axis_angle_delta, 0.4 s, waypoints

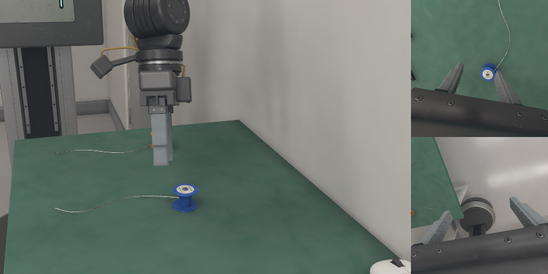R 605 -187 1033, 0 0 -100, 0 -100 0, 110. L 767 178 849, 32 -4 -95, -89 33 -32, 60. Camera 1390 22 1138, -87 31 -37, 32 95 3

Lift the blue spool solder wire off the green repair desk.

right position: 0.0 0.0 0.0
left position: 0.2 -0.6 -0.3; rotation: -0.39 -0.23 0.89 3.3
